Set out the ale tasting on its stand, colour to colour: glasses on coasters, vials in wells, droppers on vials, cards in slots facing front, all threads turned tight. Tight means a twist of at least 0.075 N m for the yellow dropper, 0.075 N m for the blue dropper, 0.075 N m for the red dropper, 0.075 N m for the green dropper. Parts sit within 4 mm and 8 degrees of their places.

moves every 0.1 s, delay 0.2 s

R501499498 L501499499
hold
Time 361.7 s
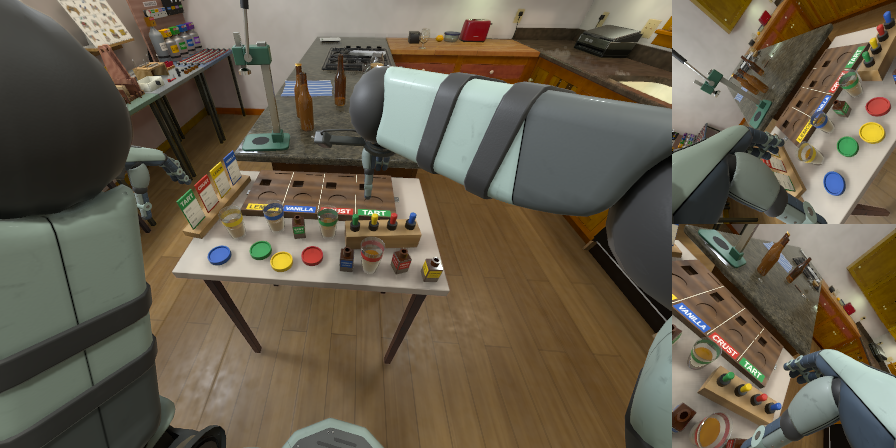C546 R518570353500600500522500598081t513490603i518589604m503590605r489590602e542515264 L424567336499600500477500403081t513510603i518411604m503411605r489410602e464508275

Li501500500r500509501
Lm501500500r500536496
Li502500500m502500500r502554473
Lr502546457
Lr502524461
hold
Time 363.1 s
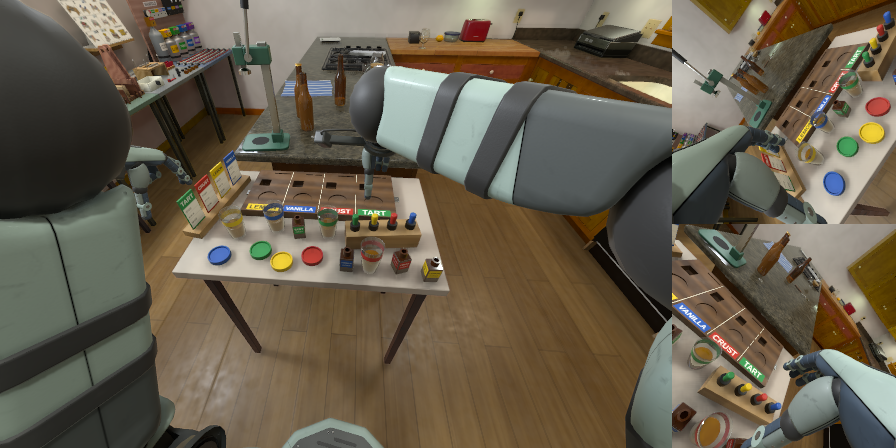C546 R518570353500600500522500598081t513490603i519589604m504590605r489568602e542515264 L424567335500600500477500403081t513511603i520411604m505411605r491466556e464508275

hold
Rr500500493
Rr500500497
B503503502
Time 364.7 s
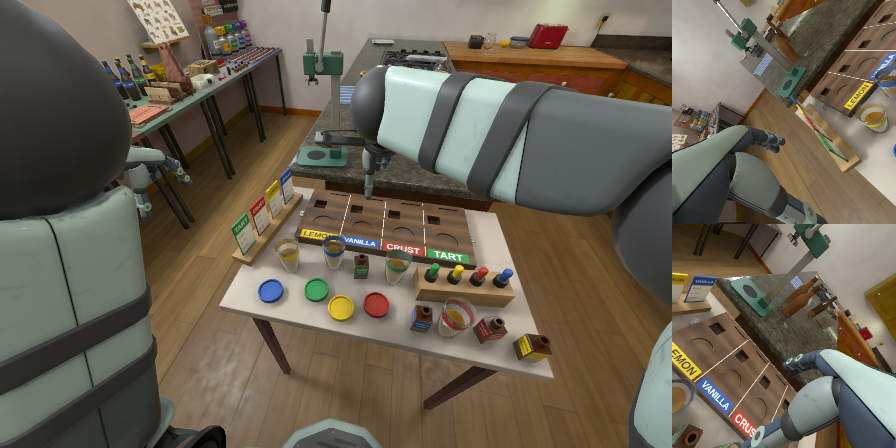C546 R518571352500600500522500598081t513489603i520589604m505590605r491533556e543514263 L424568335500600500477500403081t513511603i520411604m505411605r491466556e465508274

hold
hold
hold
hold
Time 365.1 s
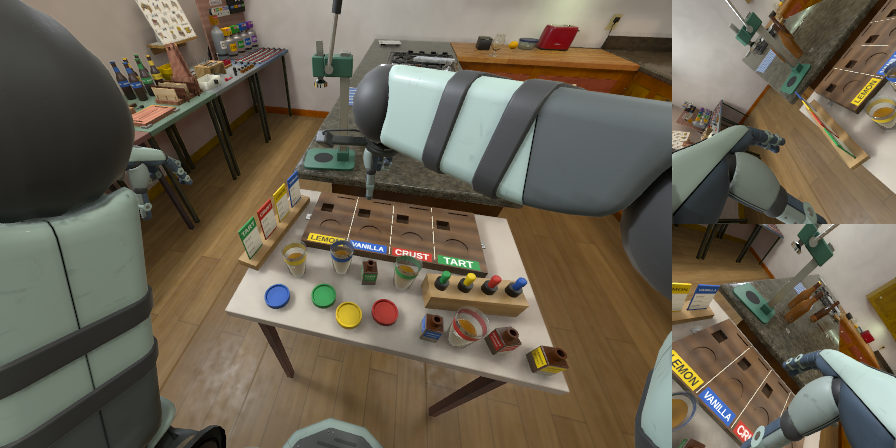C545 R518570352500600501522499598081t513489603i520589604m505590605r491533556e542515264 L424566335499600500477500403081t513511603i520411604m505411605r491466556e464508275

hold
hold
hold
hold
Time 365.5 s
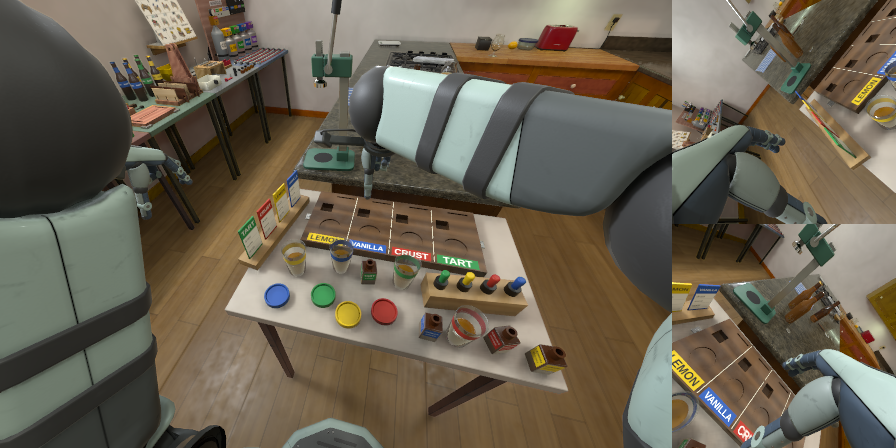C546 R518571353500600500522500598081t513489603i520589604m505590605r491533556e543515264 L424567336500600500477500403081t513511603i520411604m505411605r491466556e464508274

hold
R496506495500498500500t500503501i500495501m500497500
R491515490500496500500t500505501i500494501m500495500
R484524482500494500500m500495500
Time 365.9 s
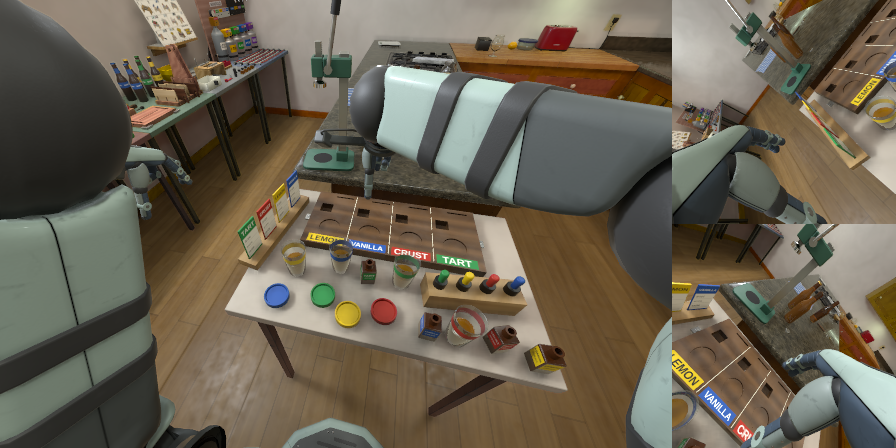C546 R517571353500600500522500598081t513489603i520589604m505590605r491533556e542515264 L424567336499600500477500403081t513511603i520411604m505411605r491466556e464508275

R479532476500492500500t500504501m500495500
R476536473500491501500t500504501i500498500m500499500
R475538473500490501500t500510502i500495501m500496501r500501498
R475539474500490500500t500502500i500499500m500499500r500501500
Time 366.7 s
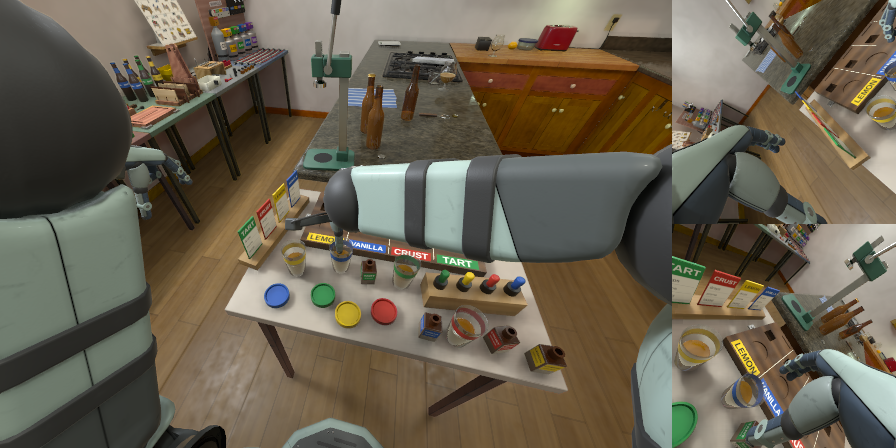C546 R501597336500600500500500600069t513500605i520580606m505582606r491534555e543516265 L424567336499600500477500403081t513511603i520411604m505411605r491466556e464508275

R487548484500494500500e495527527
R490549489500496501500e502536534
R494548492e504542535
R498538496500499500500e502535526
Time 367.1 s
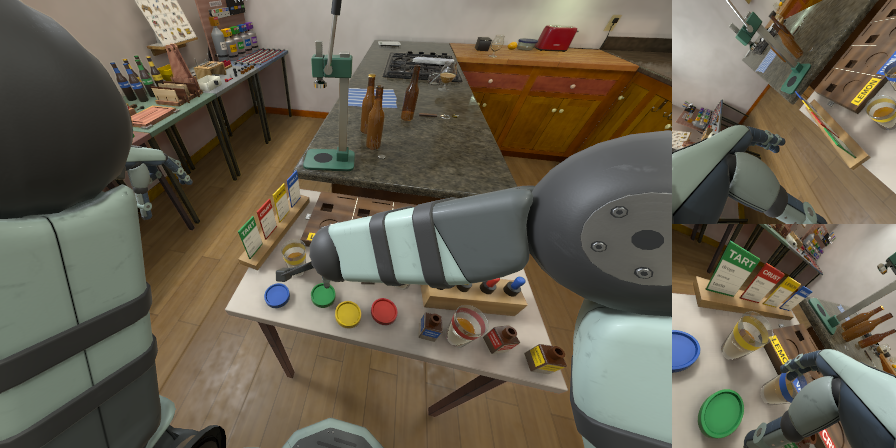C545 R493616329499600500490500600073t513497605i520582605m505582606r491534555e539523273 L424567336500600500477500403081t513511603i520411604m505411605r491466556e464508275

R499526497e501525516
R500512498e501513508
hold
R501499499
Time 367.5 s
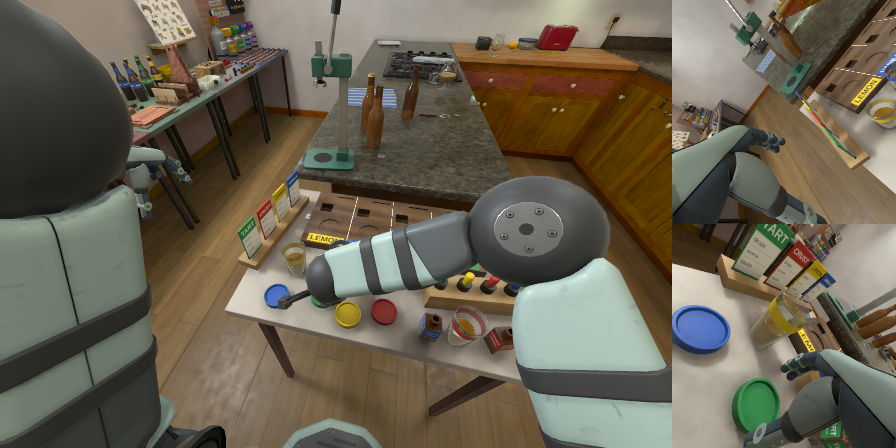C546 R491632327499600500488500599073t513497605i520583605m505583606r491534555e540537283 L424567335499600500477500403081t513511603i520411604m505411605r491466556e464508274

hold
hold
hold
hold
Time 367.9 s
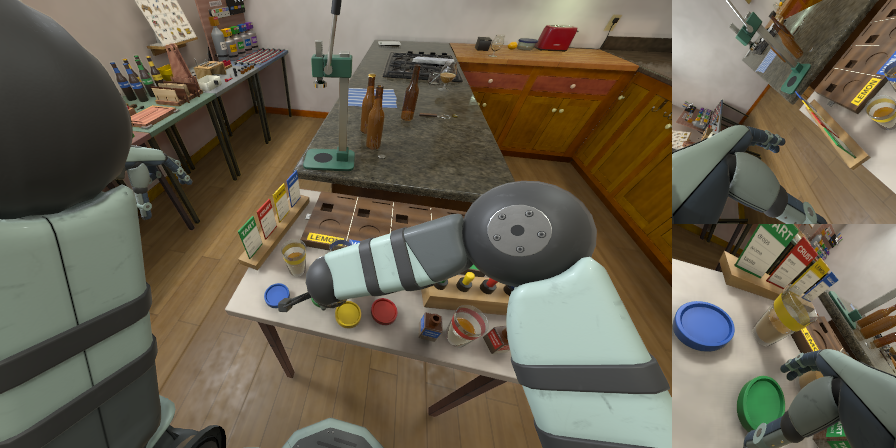C546 R491634327499600500488500599073t513497605i520583605m505583606r491534555e540538285 L424567335499600500477500403081t513511603i520411604m505411605r491466556e464508275

R501499498
hold
hold
R501499499
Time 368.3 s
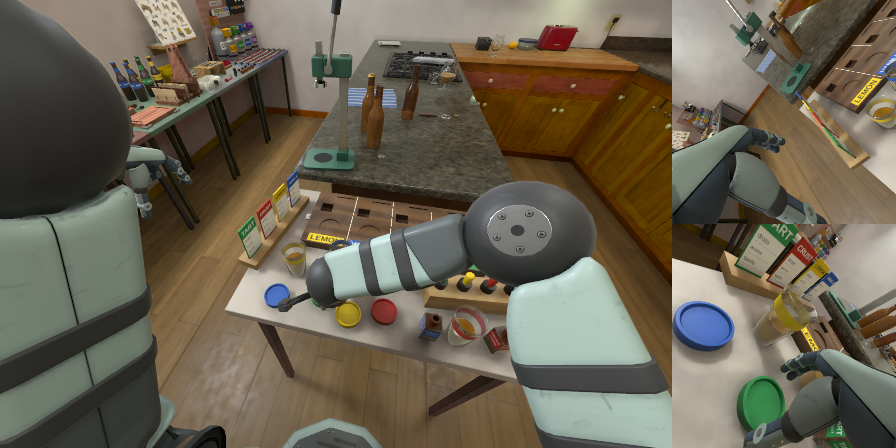C546 R491634327499600500488500599073t513497605i520583605m505583606r491534555e540538285 L424567335499600500477500403081t513511603i520411604m505411605r491466556e464508275

hold
R501501499
R502506499e502509505
R502510500t500502500i500496500m500497500e504513508
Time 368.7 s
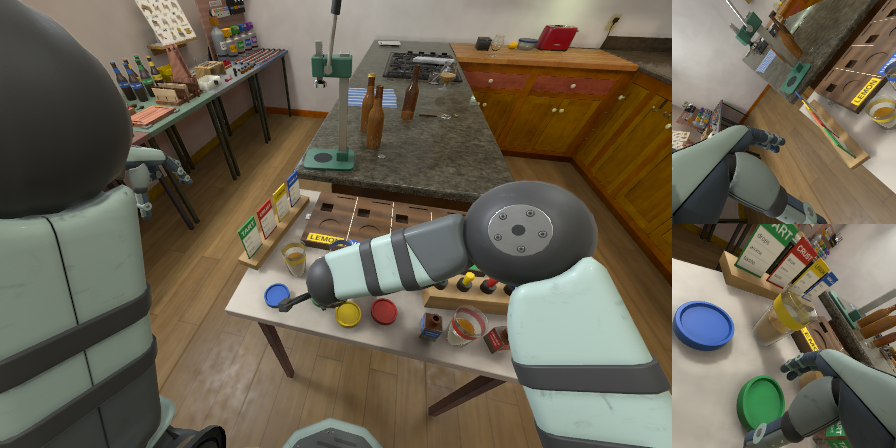C546 R491634327499600500488500599073t513497605i520583605m505583606r491534555e540538284 L424567335499600500477500403081t513511603i520411604m505411605r491466556e464508274

R502511500t500506500i500492500m500494500e504514508
R501509499t500509500i500490500m500491500e502511506
Rt500510500i500495500m500490500e501507503
Rt500503500i500495500m500495500
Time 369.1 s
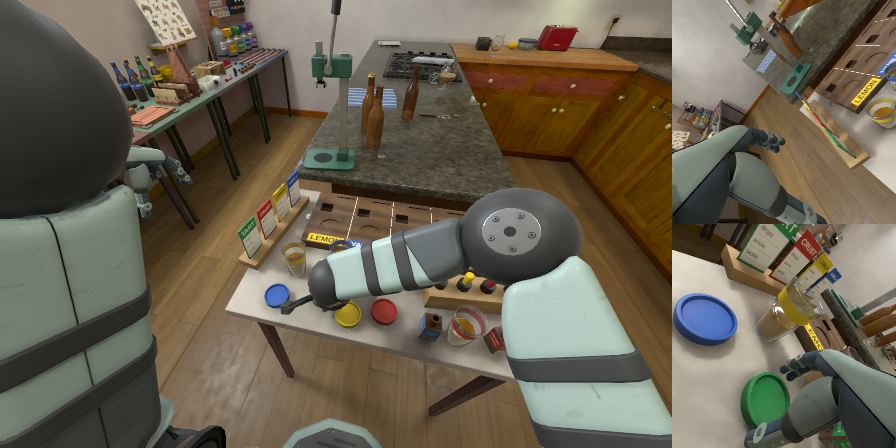C546 R492638327499600500488500599065t513500605i520577605m505579606r491534555e542543287 L424567336499600500477500403081t513511603i520411604m505411605r491466556e464508274

Rt500499500i500498500m500500499
Rt500505500i500496500m500498499r500500499
Rt500512500i500494500m500496499r500500497
Rt501516499i500493500m500493499
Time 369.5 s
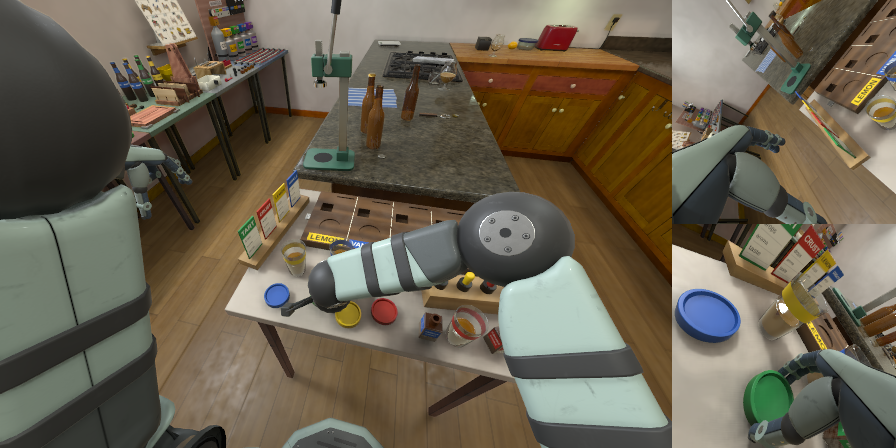C546 R492638327499600500488500599059t513502605i520573605m505574605r491534555e542543288 L424567335500600500477500403081t513511603i520411604m505411605r491466556e464508274

R501493499t501514500
R501483499t501515499i499491500m500492499r500500498
R503469500501499500500r500500498
R506455501r500500498
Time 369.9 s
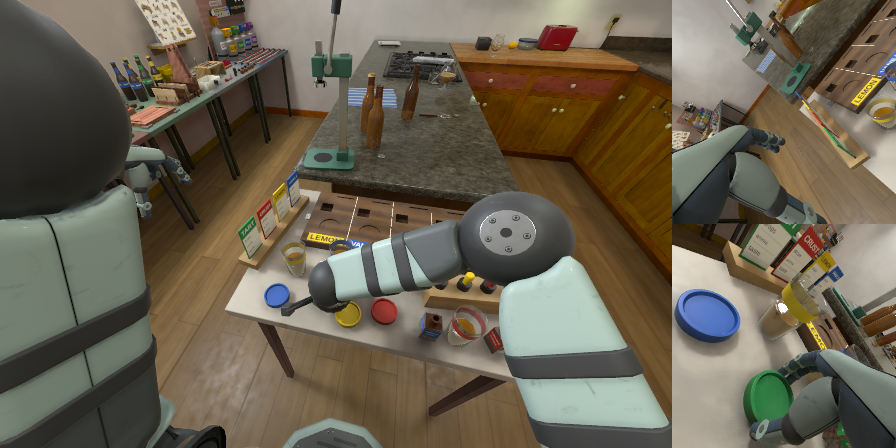C546 R492636327499600500488500599056t513505605i520573605m505573605r491534553e543541286 L424567335499600500477500403081t513511603i520411604m505411605r491466556e464508274

R514448504500499500500r500500498
R524449507500498500500
R536461512500496500500r500501498
R547478516500495500500e550495492
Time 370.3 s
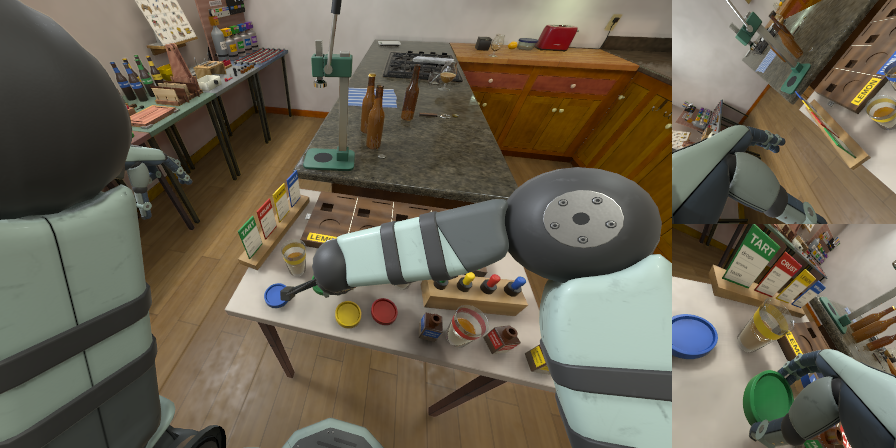C546 R496618328499600500487499599055t513504605i520573605m505573605r491534550e552529280 L424567335500600500477500403081t513511603i520411604m505411605r491466556e464508275

R554491519499494500500
R555498520499494500500r500501498
R555500520500494500500
R555500519501494500500
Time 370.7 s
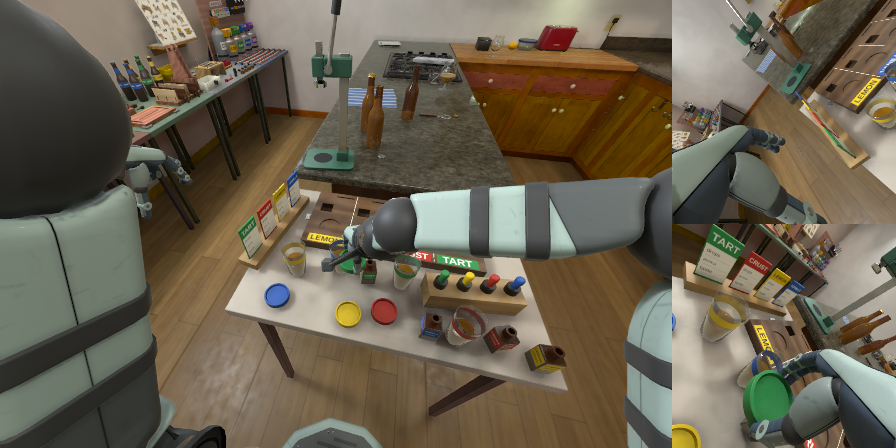C546 R512610334499600500480500598055t513504605i520573605m505572605r491535549e568528277 L424567336499600500477500403081t513511603i520411604m505411605r491466556e464508275

R555500519501494500500
R555500519500495500500
R555501519500495500500
R555501519500494500500e525516493
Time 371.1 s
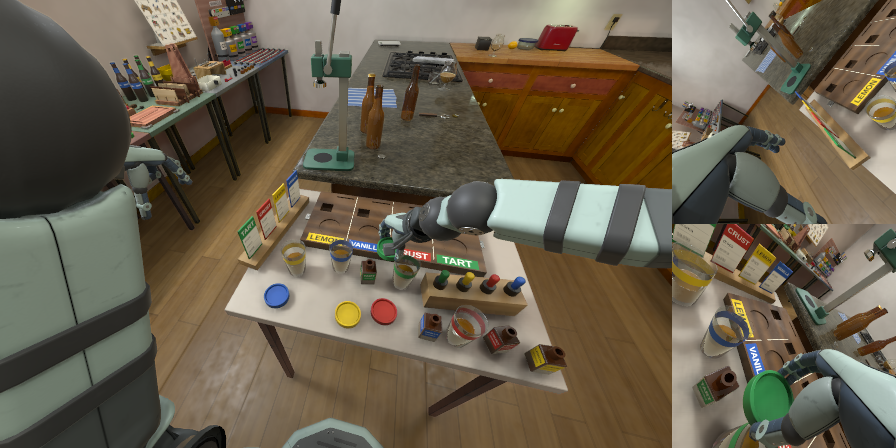C546 R538610344499600500471499596055t513504605i520573605m505572605r491536547e588533271 L424567335500600500477500403081t513511603i520411604m505411605r491466556e464508275

R555500520500494500500e521517496
R555500520500494500500
R554503519500494500500
R553508518500494500500
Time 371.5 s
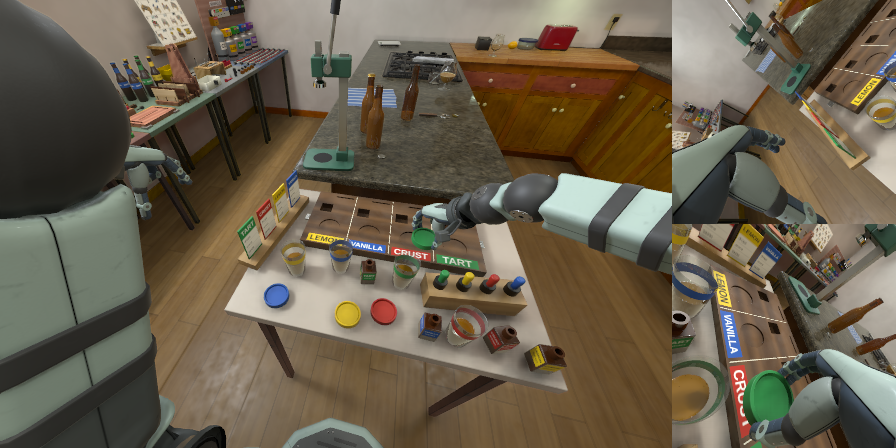C546 R558611352499600500464500593055t513504605i520573605m505572605r491536547e596538269 L424567335499600500477500403081t513511603i520411604m505411605r491466556e464508274

R546519516501495500500
R535534513501497499500
R522540507500498499500
R509535503
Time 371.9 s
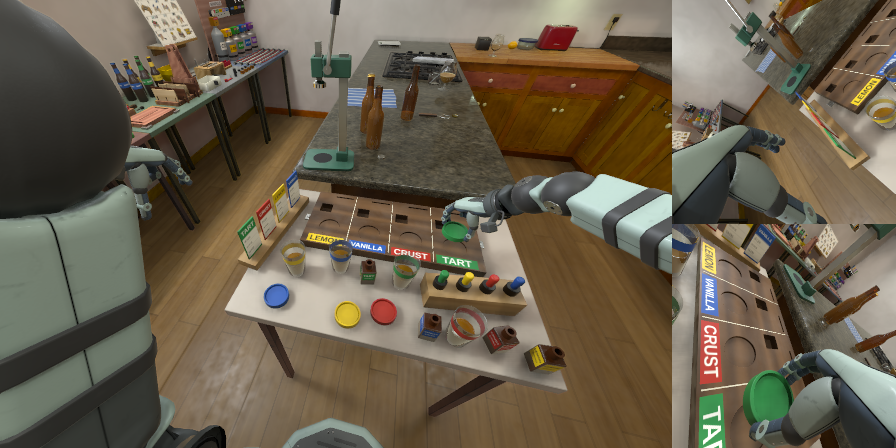C546 R580615360499600500456499590055t513504605i520573605m505573605r491536547e599545271 L424567335499600500477500403081t513511603i520411604m505411605r491466556e464508275

R501522500
hold
R499500498
hold
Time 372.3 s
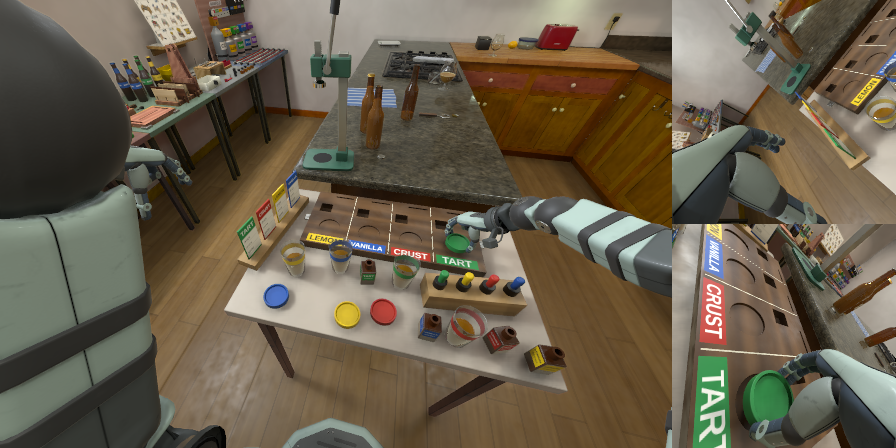C546 R586630362500600500455500589055t513504605i520573605m505572605r491536547e599554274 L424567335499600500477500403081t513511603i520411604m505411605r491466556e463508274

hold
hold
hold
R498499499
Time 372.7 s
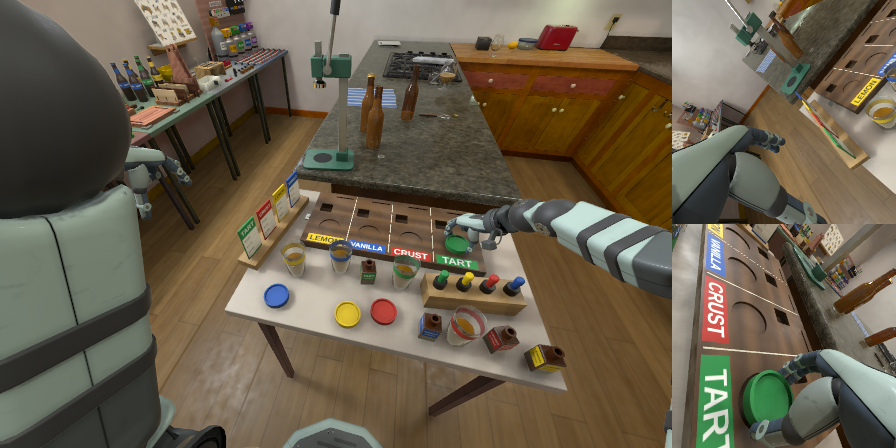C546 R586630362500600500455500589055t513504605i520573605m505572605r491536547e600554275 L424567335499600500477500403081t513511603i520411604m505411605r491466556e464508274

hold
hold
hold
R499501499500500501500
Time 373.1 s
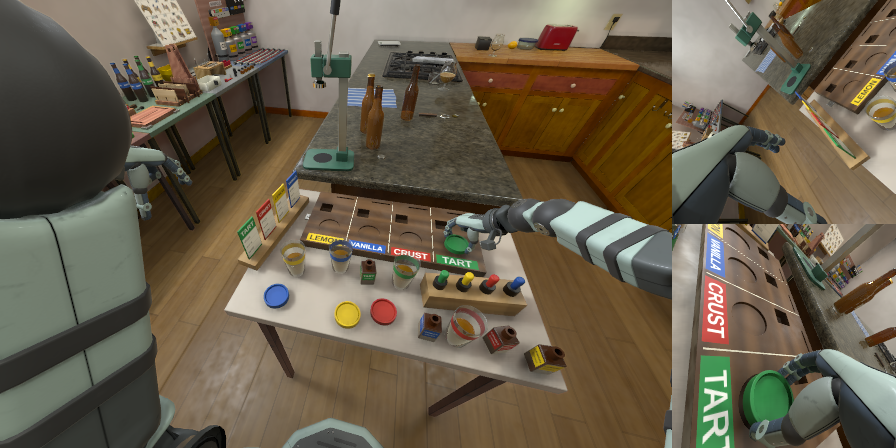C546 R586630362500600500455500589055t513504605i520573605m505572605r491536547e599554275 L424567335499600500477500403081t513511603i520411604m505411605r491466556e464508274

R499503499t501512500i499494500m500495500
R500505499500500501500t500504500i500498500m500498500
R500505499t500499500i500501500m500501500
R500503499
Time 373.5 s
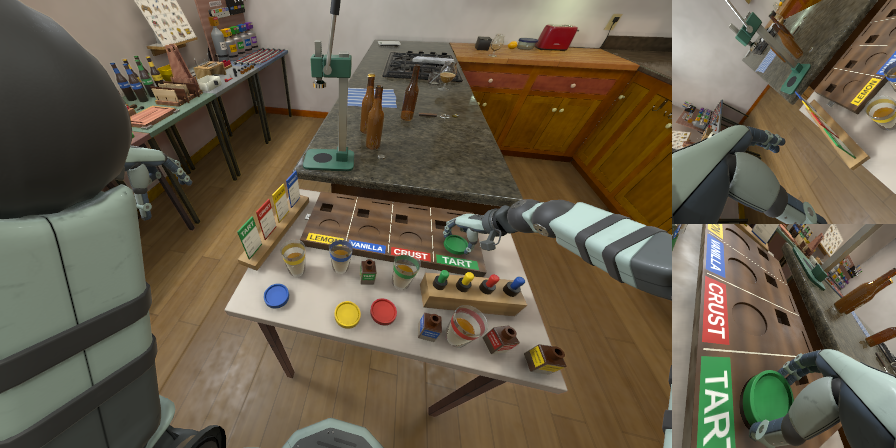C546 R585631362499600500455499589056t513504605i520573605m505573605r491536547e600555275 L424567335499600500477500403081t513511603i520411604m505411605r491466556e464508274

R500501499t500499500i500501500m500501500
Ri500501500m500501500
R499500499t500497500i500503500m500503500
Rt500495500i500506500m500506500r500499502
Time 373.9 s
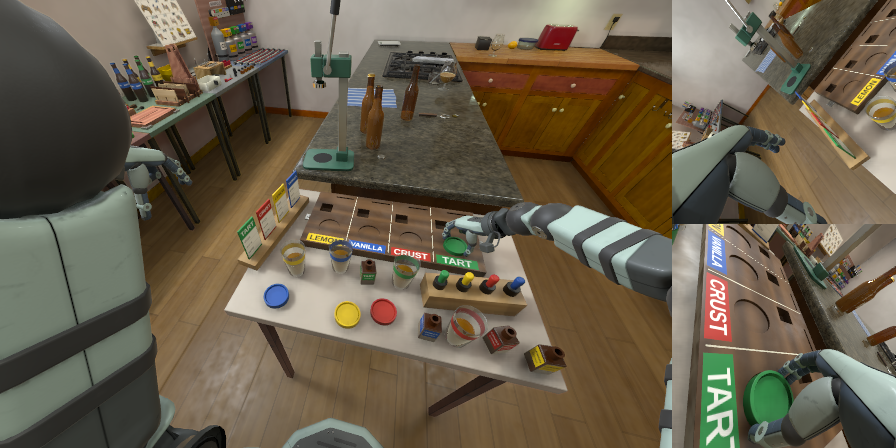C546 R586632362498600500455499589059t513502604i520574605m505574605r491536547e600556275 L424567335499600500477500403081t513511603i520411604m505411605r491466556e463508274

Rt500496500r500498505
R500499499t500498500r500498506
R500497499r500499505 L500500500t500498501i500504501m500502500
R500489499r500500504 L505502506500502500500t500495501i500506501m500505500e498500501
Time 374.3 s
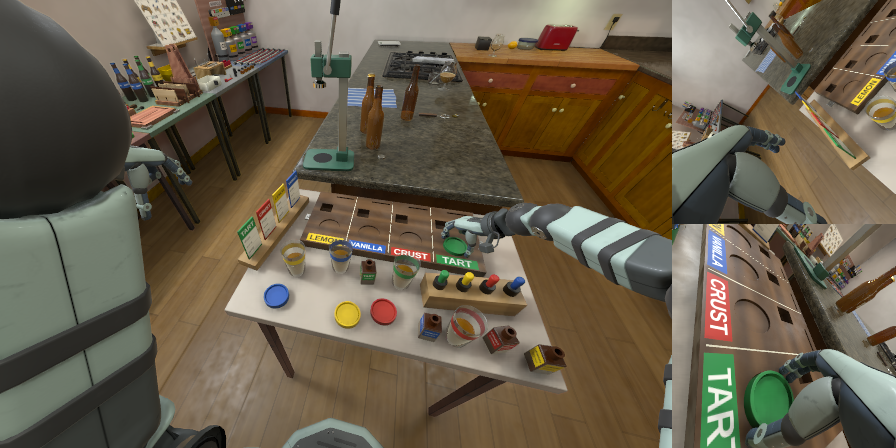C546 R585633362498600500455499589069t512498604i520580605m505579605r491534550e600556275 L424567335499600500477500403081t513511603i520411604m505411605r491466556e464508274

R498478498t500499500i500502500m500502500 L512506514500505500500i500506501e495500502
R493465493t500498500 L520511525500509500500t500496501m500505500
R485457487m500502500 L528515532500513500500t500495501m500501500
R475459479e504473482 L534520534500516500500t500489502i500504501m500504501r500500498
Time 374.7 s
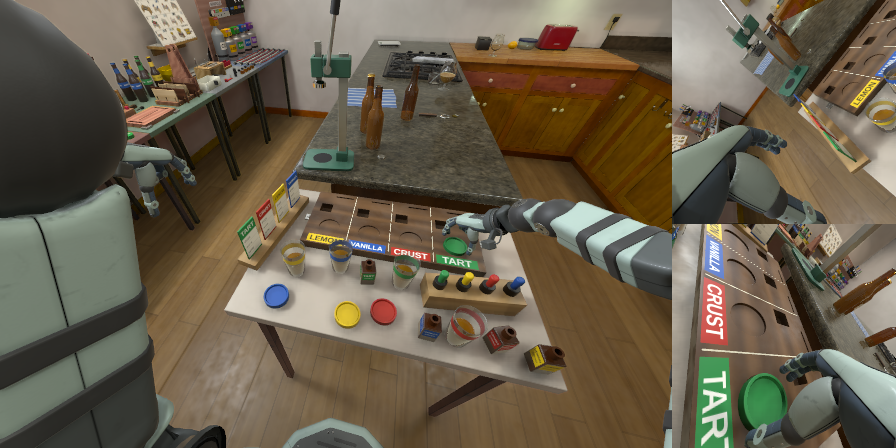C546 R585627362498600500455499589071t512497604i520581605m505581605r491534555e600551273 L427569340499600500472500404077t513506604i520417605m505415605r491466556e462508276

R466468472 L537523530501518500500t500499500i500501500m500501500r501500500
R461477467 L540526519501522499500t500496501i500503500m500504500r500500499e495510518
R458483465 L541529505501525499500t500505499i500498500m500500499r500500501e495508513
R457488464 L537529487501525500500i500498500m500499500e498503504
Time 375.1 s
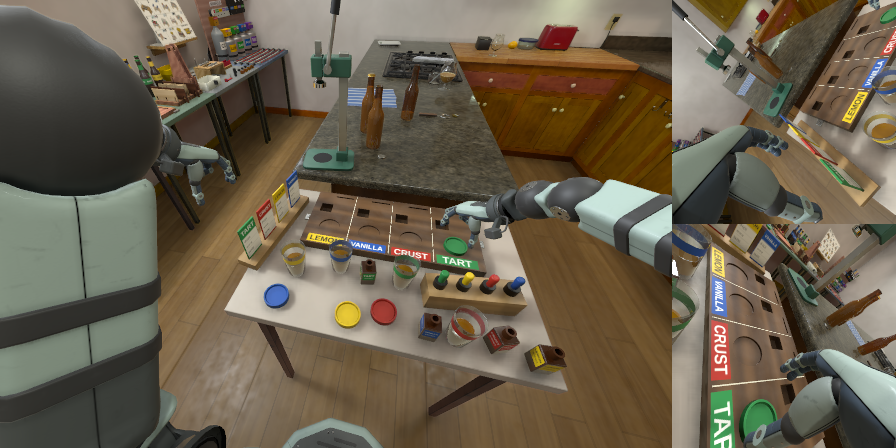C546 R574611352498600500455499589074t512496604i520582605m505582605r491534555e602540264 L442578353499600500450499413069t513500606i520420606m505418606r492466555e462513284

R456492463500500499500 L531530471500523500500e505501500
R456495463 L524530462500520500500e504498497
R456499464 L517533459500517500500e502499498
R456505465 L511537461500513500500
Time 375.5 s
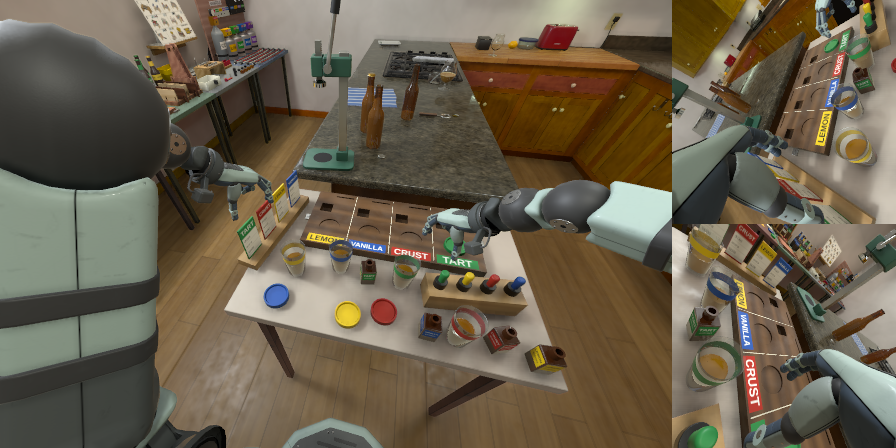C546 R556607338499600501455499589074t512496604i520582605m505582605r491534555e601534259 L456590347499600500423499436073t513504605i520418606m505417605r491466555e462513285

R457512465 L508541465500510500500
R460521468 L505546471500508500500
R466531472 L503550477499506500500
R475541480 L502551484499504500500
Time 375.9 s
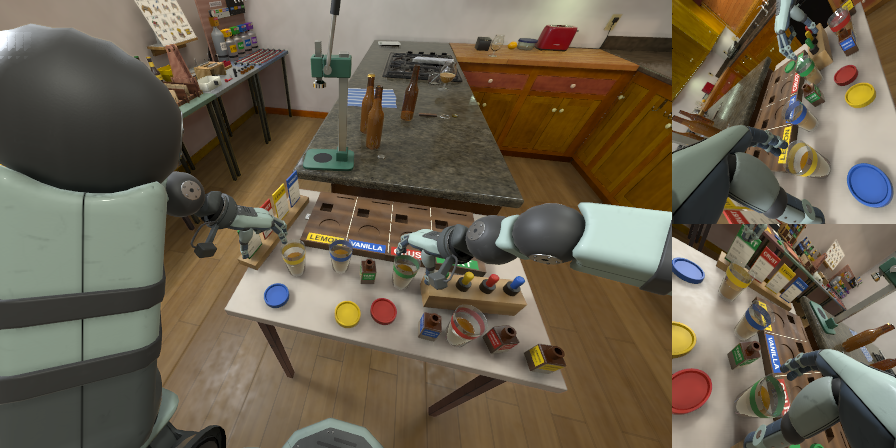C545 R538610324499600500455499589074t512496604i520582605m505582605r491534555e596530262 L461607332500600501413500450074t513504605i520418606m505417605r491466555e464516288

R484546487 L501549491500503500500
R492540493e494525525 L501540495
R497529496e499522517 L500528497
R500514498 L500514498
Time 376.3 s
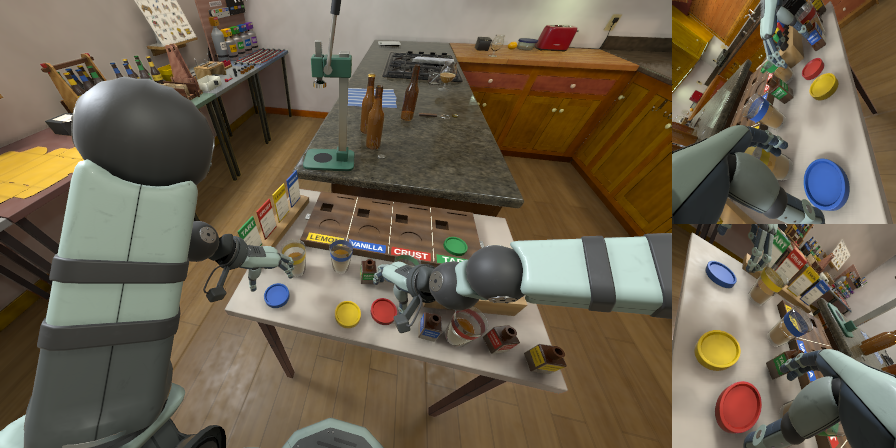C546 R528628316499600500455500589074t512496604i520582605m505582605r491534555e590537273 L462628327500600500410500456074t513504605i520418606m505417605r491466555e461527301

R501504498
hold
hold
hold
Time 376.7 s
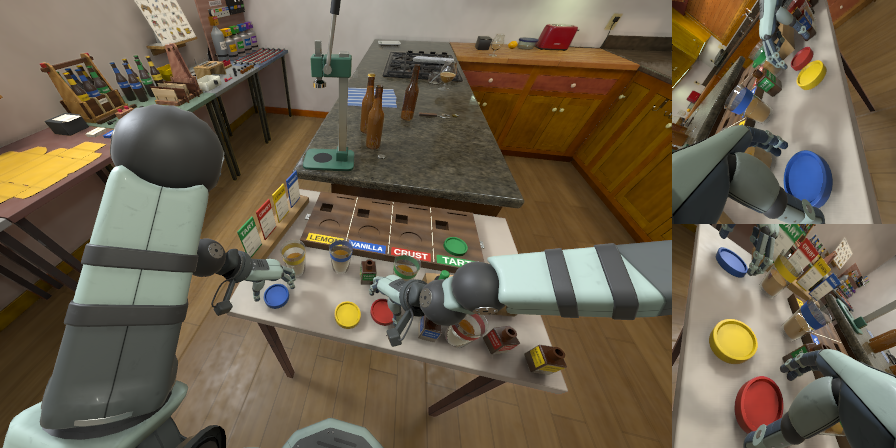C546 R528633316499600500455499589074t512496604i520582605m505582605r491534555e591540275 L462633327500600500410500456074t513504605i520418606m505417605r491466555e460530303

hold
hold
L500498498
hold
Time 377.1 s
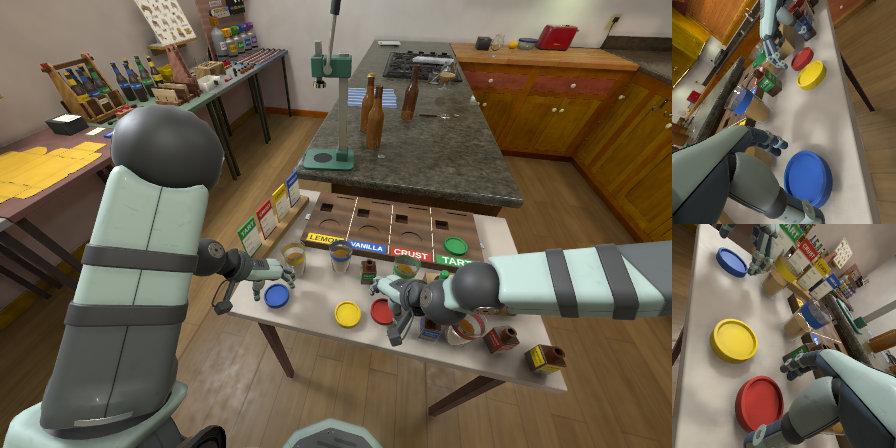C546 R528633316499600500455500589074t512496604i520582605m505582605r491534555e591540275 L462633327500600500410500456074t513504605i520418606m505417605r491466555e460530303

hold
R500500500
hold
R500502499
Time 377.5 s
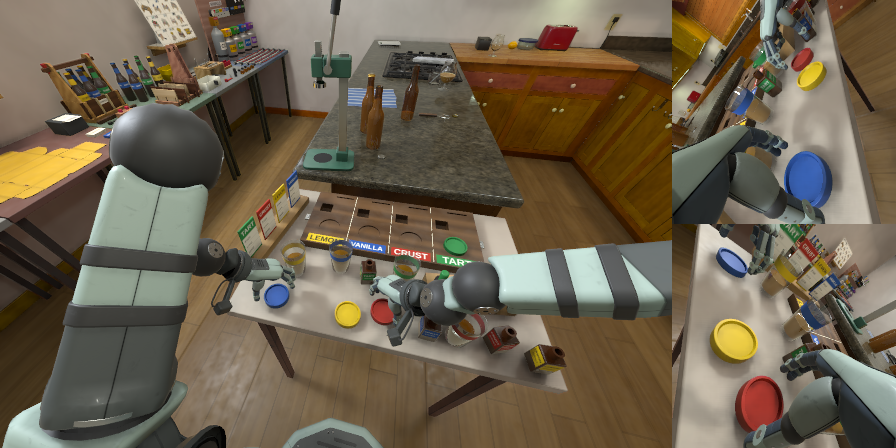C546 R528633316499600500455499589074t512496604i520582605m505582605r491534555e591540275 L462633326500600500410500456074t513504605i520418606m505417605r491466555e460529303

R500507499
R500511499501500499500t500504500i500496500m500496500
R501512499t500507500i500493500m500493500
R500509499t500510500i500490500m500490500
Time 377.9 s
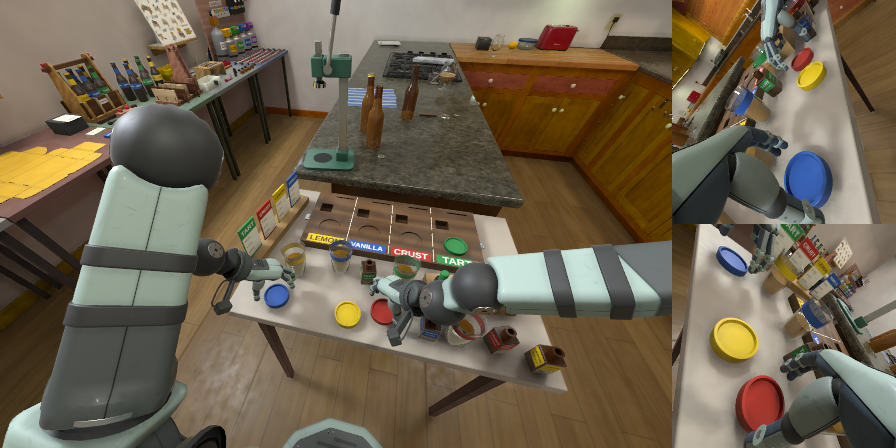C546 R528635316499600500455500589074t512496604i520582605m505582605r491534555e590542276 L462633326500600500410500456074t513504605i520418606m505417605r491466555e460529303

Rt500505500i500495500m500495500
Rt500505500i500495500m500495500
R500500498i500498500m500499500
Rt501510500i499496500m500496500r500500499
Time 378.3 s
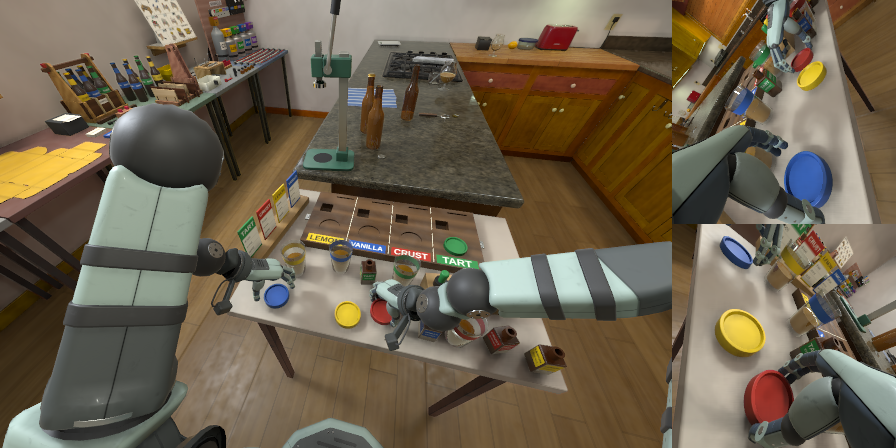C546 R528638316500600501455499589059t512503604i520574605m505574605r491534555e590544277 L462633326500600500410500456074t513504605i520418606m505417605r491466555e460529303

Rt501515499i499493500m500494499r500500497
hold
R500494499t501516499i499491500m500492499
R500483500r500500498
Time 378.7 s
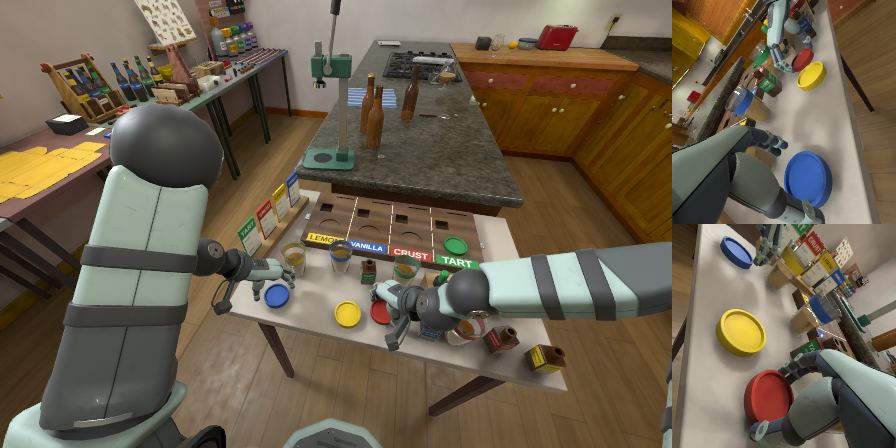C546 R528639316500600501455499589056t513505604i520574605m505574605r491534553e590544277 L462633326500600500410500456074t513504605i520418606m505417605r491466555e460529303

R500468501m500492499r500500498
R501453501r500500498
R504446506e507472473
R508446514t500515499r500501498
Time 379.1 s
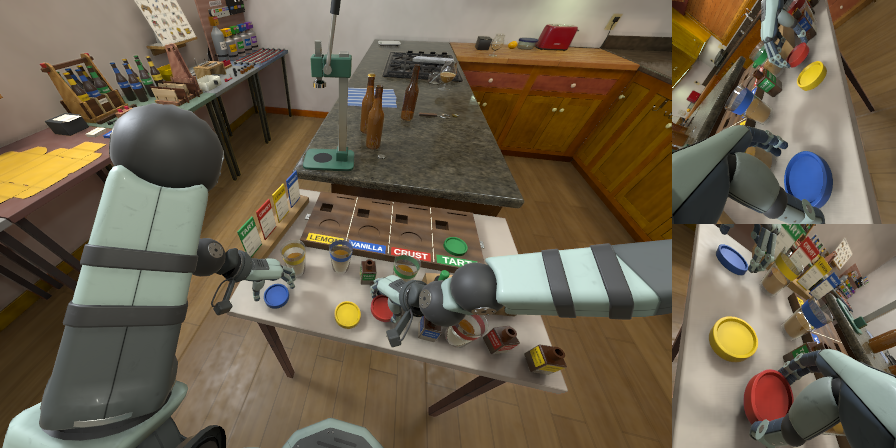C546 R528630316500600501455499589056t513505604i520574605m505573605r491534551e590535271 L462633326500600500410500456074t513504605i520418606m505417605r491466555e460529303

R515459527
R521479541
R526496550r500501498
R527502553
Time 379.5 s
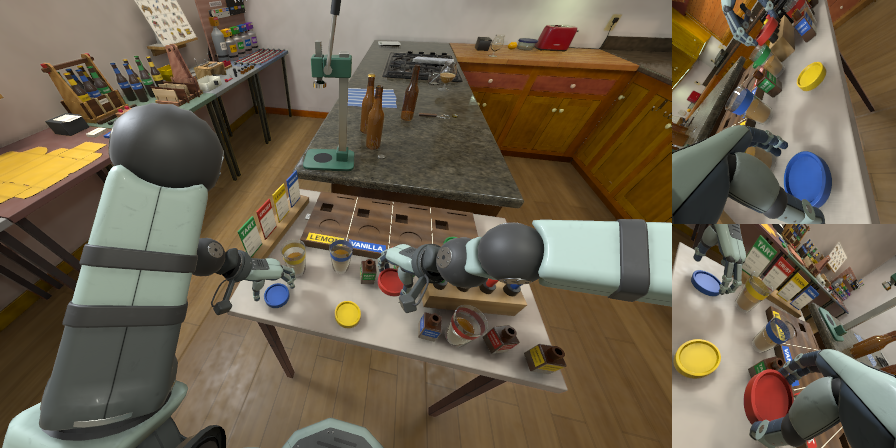C545 R533610325500600501455499589056t513505604i520573605m505573605r491535549e593530265 L462633327500600500410500456074t513504605i520418606m505417605r491466555e460529303

R527502552
R527500551
R527502551
R526505550
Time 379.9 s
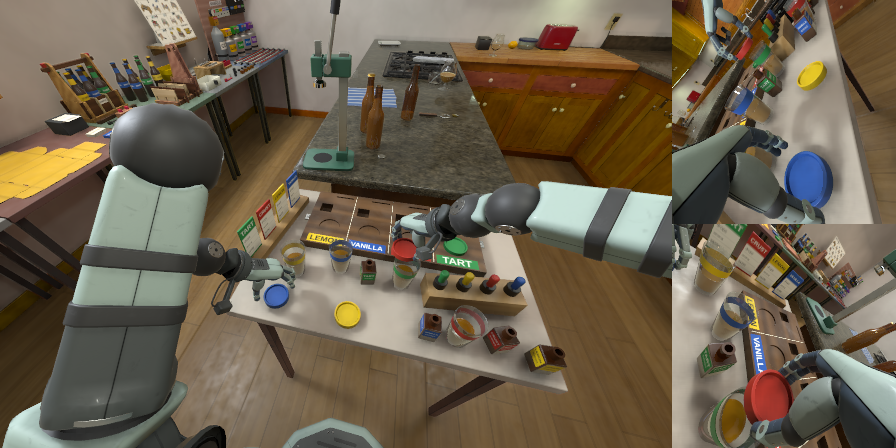C546 R543611344500600500455500589056t513505604i520573605m505573605r491536547e592534269 L462633326500600500410500456074t513504605i520418606m505417605r491466555e460529302

R522517542501500500500
R515535529
R508543514e497535517
R504537504
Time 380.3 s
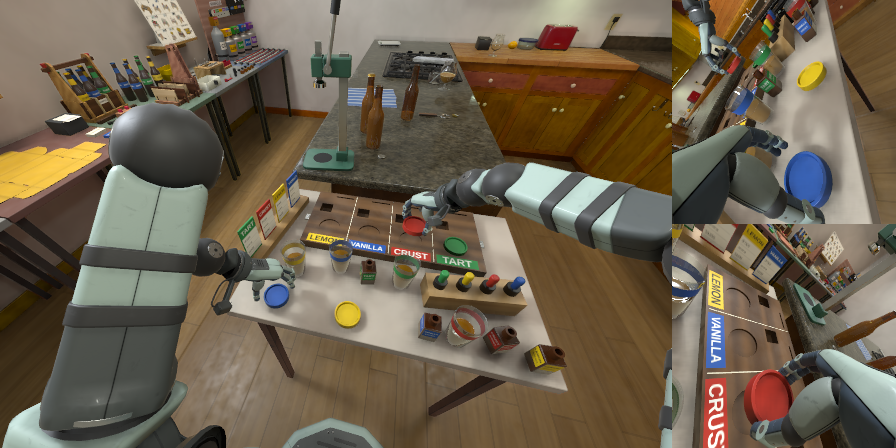C546 R553614365500600500455500589056t512505604i520573605m505573605r491536547e586543279 L462633326500600500410500456074t513504605i520418606m505417605r491466555e460529303

R501522500
R499509499
R499502498501500500500
hold
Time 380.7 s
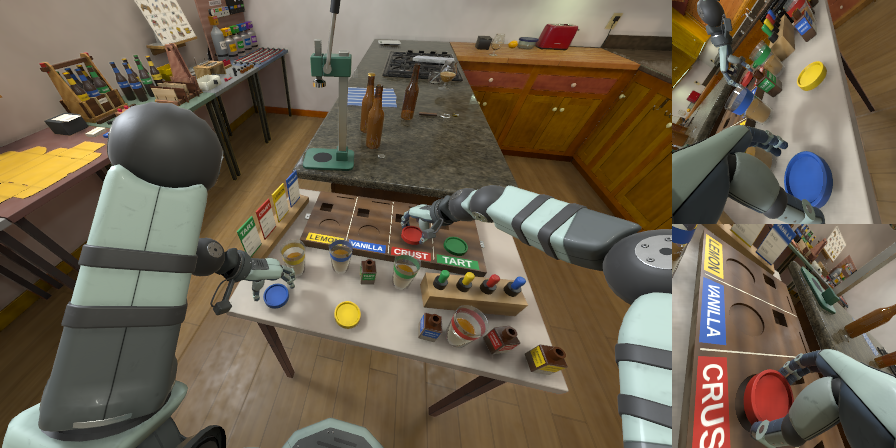C546 R555629369500600501455499589056t512505604i520573605m505573605r491536547e585553284 L462633326500600500410500456074t513504605i520418606m505417605r491466555e459529302

hold
R500500498
R500502498501500499500t500511500i500493500m500494500
R500504498t500504500i500498500m500498500
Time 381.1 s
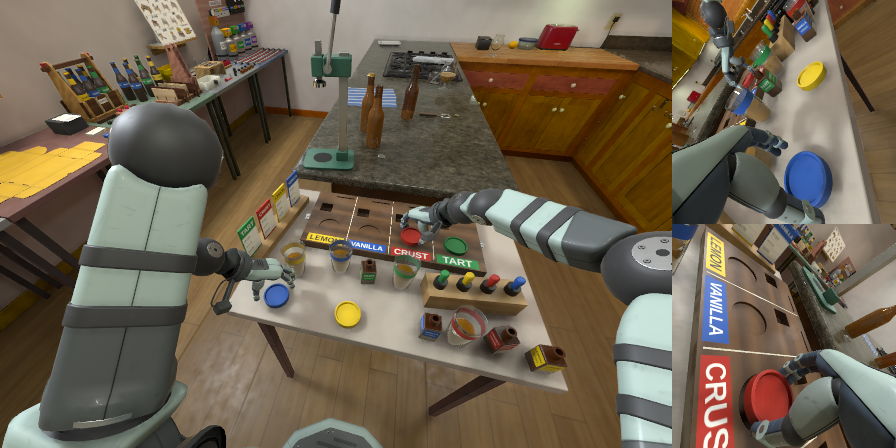C546 R555630369500600502455498589056t512505604i520573605m505573605r491536547e586553284 L462633326500600500410500456074t513504605i520418606m505417605r491466555e460529302

R500505498t500499500i500501500m500501500
R500504498
R500502499i500501500m500501500
Rt500499500i500501500m500501500
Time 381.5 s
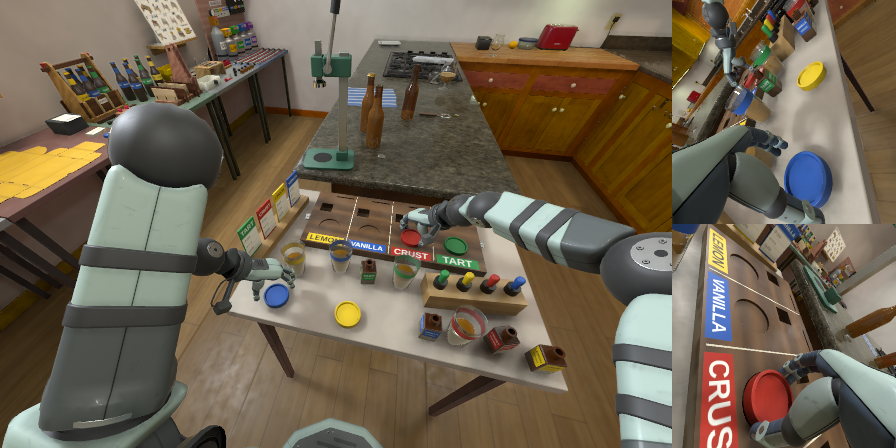C546 R555632368501600502455498589059t512503604i520574605m505574605r491536547e586554284 L462633326500600500410500456074t513504605i520418606m505417605r491466555e460529302

Rt500497500i500503500m500503500
Rt500493500i500506500m500506500r500499502
Rt500495500i500505500m500505500r500499504
Rr500500505
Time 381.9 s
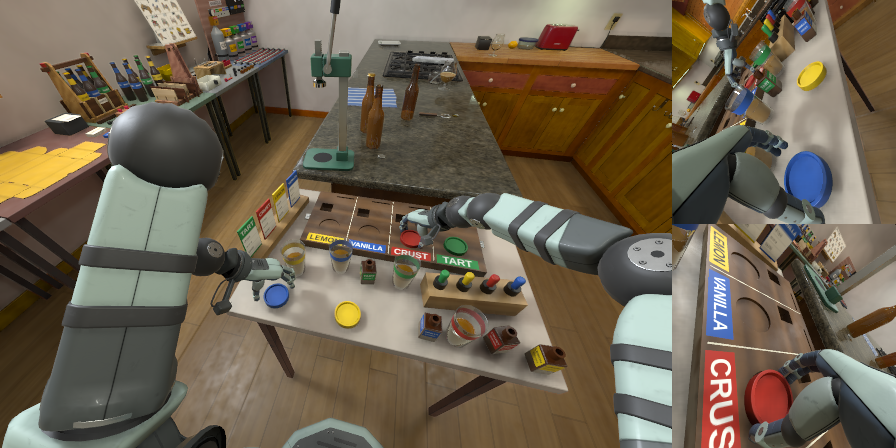C546 R555632368501600502455498589061t512502604i520576605m505576605r491536547e586554284 L462633326500600500410500456074t513504605i520418606m505417605r491466555e460529302

Rr500499505
R500499498t500501500r500499504
Rr500499503
R500499498
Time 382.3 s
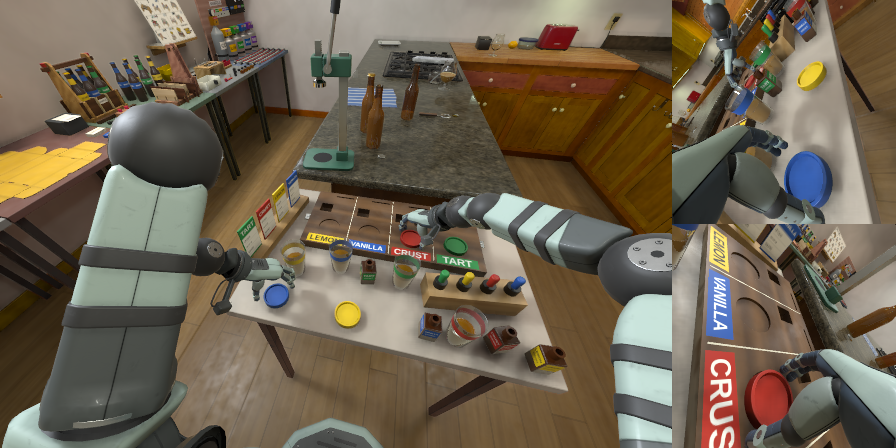C546 R555632368501600502455498589071t512497604i520581605m505580605r491535552e586554284 L462633326500600500410500456074t513504605i520418606m505417605r491466555e460529302

Rr500500501
hold
hold
R500489498 L500505500
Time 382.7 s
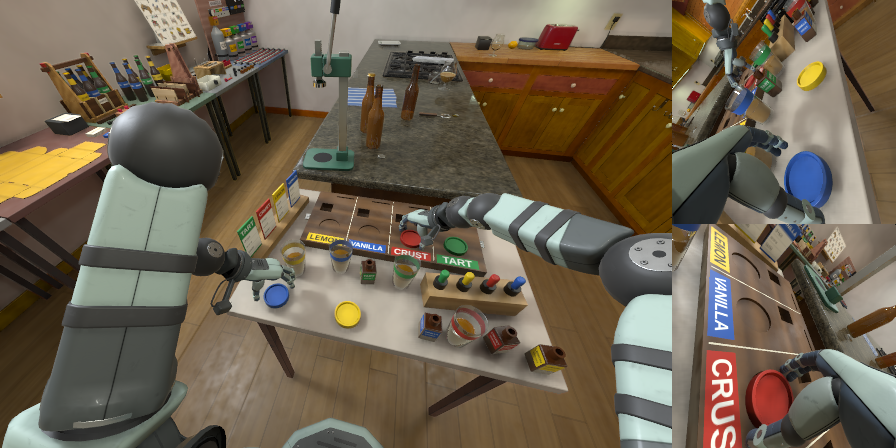C546 R555632368501600502455498589070t512498604i520581605m505580605r491534555e586554284 L462633326500600500410500456074t513504605i520418606m505417605r491466555e460529302

R501478495t500499500i500501500m500501500 L500510500t500499500m500501500
R503468481t500498500 L500512499500499500500t500496500i500503500m500505500
R505465464499500500500 L500510499t500492500i500507500m500508500
R507463454m500501500 L500506498t500490500i500510500m500511500
